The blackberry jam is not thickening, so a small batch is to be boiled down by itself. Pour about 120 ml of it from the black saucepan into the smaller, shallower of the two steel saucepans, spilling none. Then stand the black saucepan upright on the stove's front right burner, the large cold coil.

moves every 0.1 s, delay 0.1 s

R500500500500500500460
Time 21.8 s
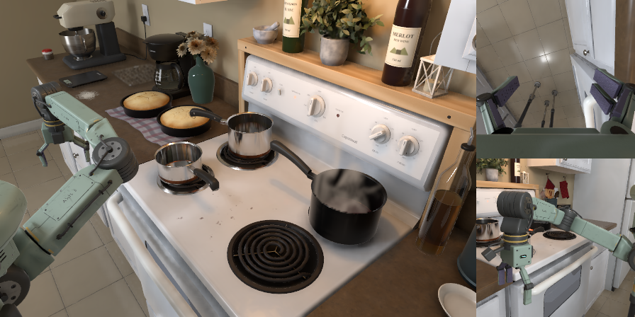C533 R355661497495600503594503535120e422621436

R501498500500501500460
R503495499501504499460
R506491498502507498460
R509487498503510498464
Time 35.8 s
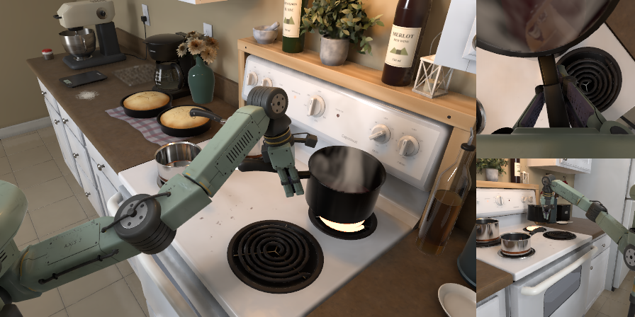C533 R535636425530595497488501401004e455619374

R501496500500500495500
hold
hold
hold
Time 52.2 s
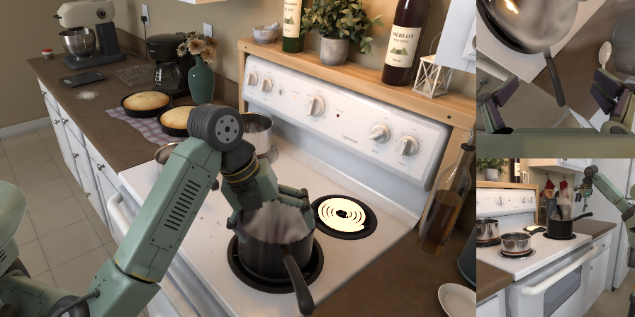C533 R519617367544590500590456493120e443623322

hold
hold
hold
hold
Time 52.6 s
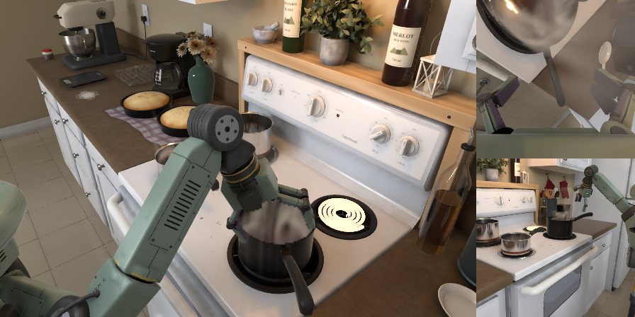C533 R519617367544590500590456493120e443623322

hold
hold
hold
hold
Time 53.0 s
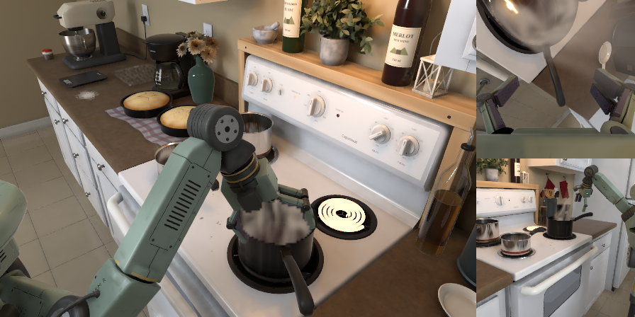C533 R519617367544590500590456493120e443623322

hold
hold
hold
hold
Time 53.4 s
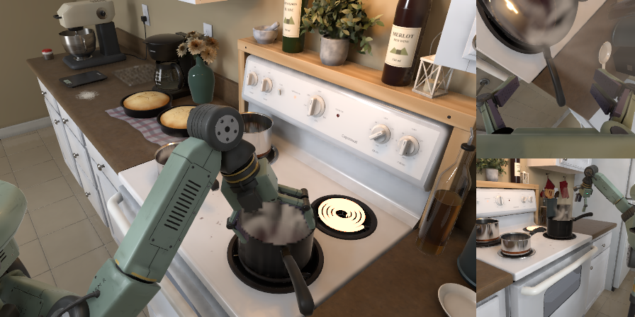C533 R519617367544590500590456493120e443623322

done
